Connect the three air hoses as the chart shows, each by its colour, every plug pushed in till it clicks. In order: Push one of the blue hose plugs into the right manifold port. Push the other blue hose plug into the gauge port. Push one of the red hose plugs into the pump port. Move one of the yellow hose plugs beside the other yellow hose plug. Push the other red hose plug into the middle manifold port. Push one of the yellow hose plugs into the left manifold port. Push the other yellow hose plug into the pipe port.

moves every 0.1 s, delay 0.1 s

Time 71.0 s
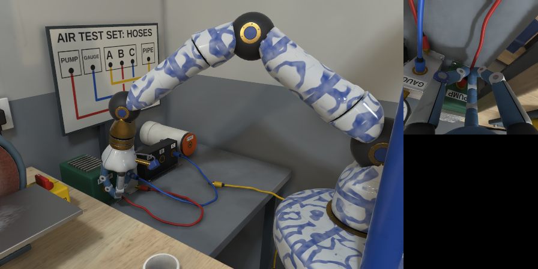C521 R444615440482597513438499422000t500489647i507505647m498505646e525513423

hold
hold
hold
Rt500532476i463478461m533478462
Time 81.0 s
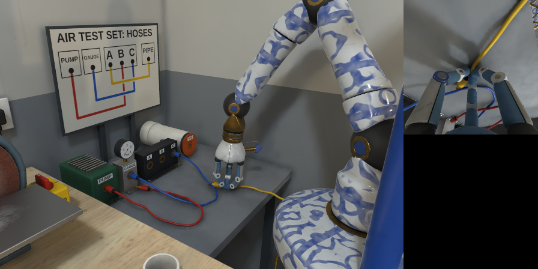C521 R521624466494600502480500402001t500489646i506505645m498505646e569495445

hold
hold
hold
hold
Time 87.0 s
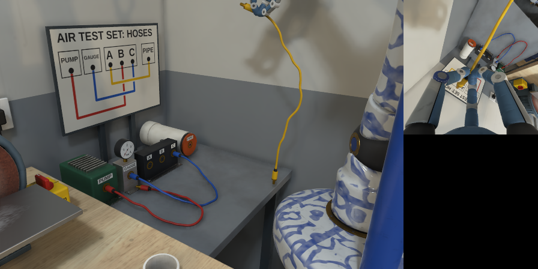C521 R539499473472587541445521419001t500490646i506506645m498506646e584479379

hold
hold
hold
hold
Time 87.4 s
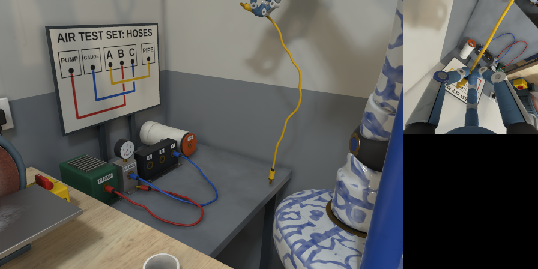C521 R539499473472587541445521419001t500490646i506506645m498506646e584479379

hold
hold
hold
hold
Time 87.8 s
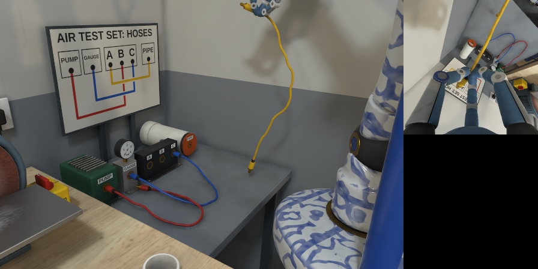C521 R539499473472587541445521419001t500490646i506506645m498506646e584479379

hold
hold
hold
hold
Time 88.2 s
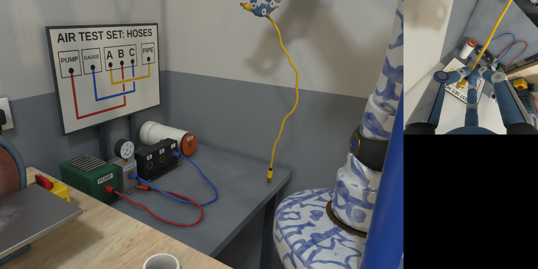C521 R539499473472587541445521419001t500490646i506506645m498506646e584479379

hold
hold
hold
hold
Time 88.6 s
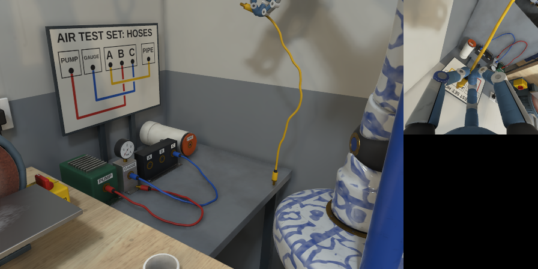C521 R539499473472587541445521419001t500490646i506506645m498506646e584479379

hold
hold
hold
hold
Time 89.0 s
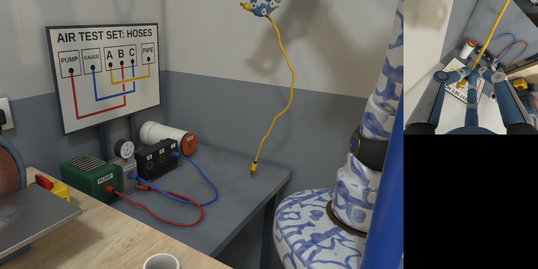C521 R539499473472587541445521419001t500490646i506506645m498506646e584479379

hold
hold
hold
hold
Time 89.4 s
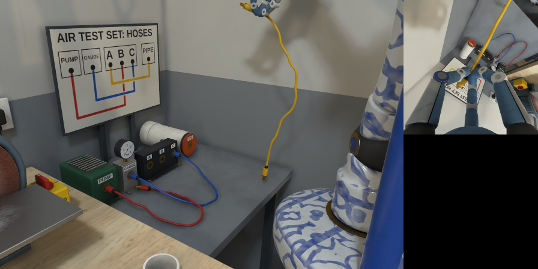C521 R539499473472587541445521419001t500490646i506506645m498506646e584479379

hold
hold
hold
hold
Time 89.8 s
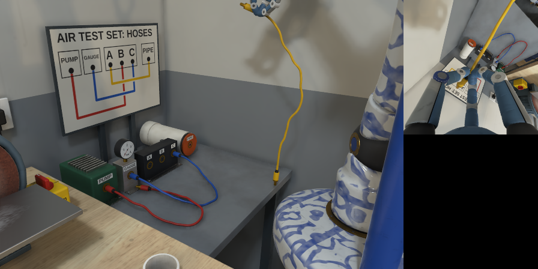C521 R539499473472587541445521419001t500490646i506506645m498506646e584479379

hold
hold
hold
hold
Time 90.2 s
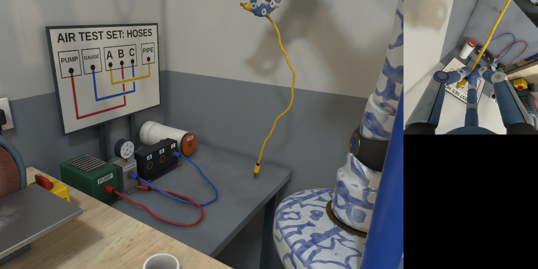C521 R539499473472587541445521419001t500490646i506506645m498506646e584479379

hold
hold
hold
hold
